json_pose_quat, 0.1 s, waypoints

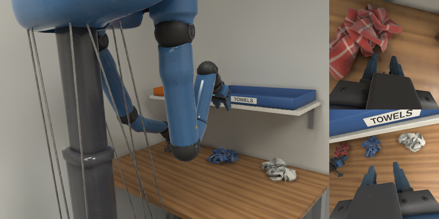R 483 -112 368, 66 14 -74, 9 -99 -10, 40. L 667 296 33, 67 0 -74, 0 -100 0, 29. Camera -565 -806 623, 69 69 -20, 70 -71 -5
{"right": {"position": [0.483, -0.112, 0.368], "rotation": [0.063, -0.931, -0.025, -0.358], "gripper": 0.040}, "left": {"position": [0.667, 0.296, 0.033], "rotation": [0.001, 0.933, 0.001, 0.360], "gripper": 0.029}}

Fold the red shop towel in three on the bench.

{"right": {"position": [0.482, -0.112, 0.368], "rotation": [0.070, -0.930, -0.028, -0.359]}, "left": {"position": [0.669, 0.297, 0.030], "rotation": [-0.001, 0.931, 0.000, 0.365]}}
